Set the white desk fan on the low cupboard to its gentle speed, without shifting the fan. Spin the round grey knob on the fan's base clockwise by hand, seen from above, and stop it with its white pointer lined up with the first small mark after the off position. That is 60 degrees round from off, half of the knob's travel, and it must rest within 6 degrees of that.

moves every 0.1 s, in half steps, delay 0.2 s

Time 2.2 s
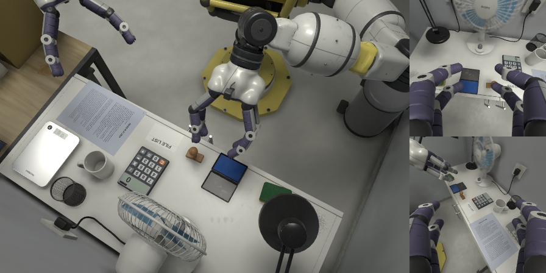C568 R406697396536562430413497452202t529383735i529616735m471616735r471384735e332734520 L493730332471573438407495537087t529560734i529447734m471447734r471553734e628711382

L423542435495472497500t500497501i500496501m500496501r500504501
L423546433493472498500t500499500
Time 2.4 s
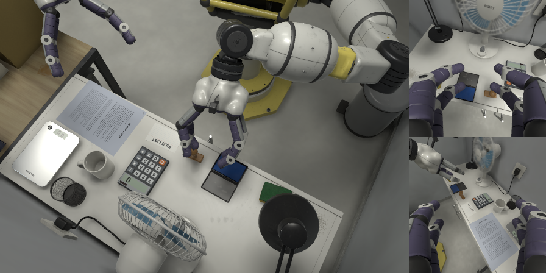C568 R406697396536562430413497452202t529383735i529616735m471616735r471384735e332734520 L486735325480573435404497527078t529554734i529450734m471450734r471550734e615710382

L423546435493472498500
L434540443494474500500
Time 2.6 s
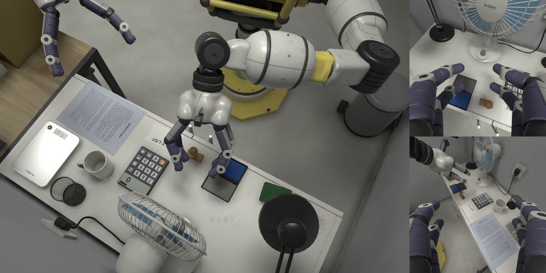C568 R406697396536562430413497452202t529383735i529616735m471616735r471384735e332734520 L478740318488574433401499516079t529553735i529449735m471449735r471551735e601711383

L445532454494480500500
L466518472494488500500
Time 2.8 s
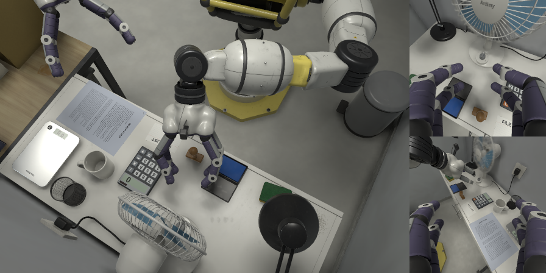C568 R406697396536562430413497452202t529383735i529616735m471616735r471384735e332734520 L470745310497574432400500504080t529553735i529447735m471447735r471553735e588712385

hold
L500500498
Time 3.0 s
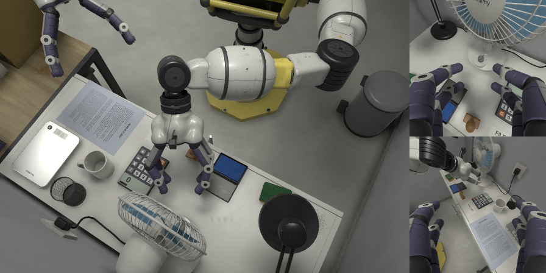C568 R406697396536562430413497452202t529383735i529616735m471616735r471384735e332734520 L467747308501573432400501500080t529553735i529447735m471447735r471553735e579713388

hold
hold
